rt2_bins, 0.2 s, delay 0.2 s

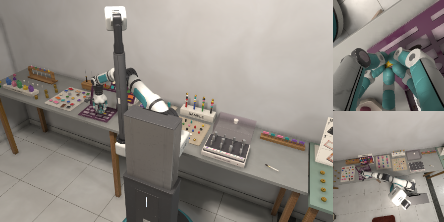R 339 651 90, 0 -1 -100, 100 6 0, 12, tips 0 -14 147, 13 -5 147, 8 12 147, -8 12 147, -13 -5 147. Base. Camera -1024 -451 1219, 77 32 -55, 41 -91 4

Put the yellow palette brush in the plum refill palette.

0 128 126 129 128 128 128 255 128 128 128 128 128 128 128 127 128 128 128 128 128 129 128 128 127 128
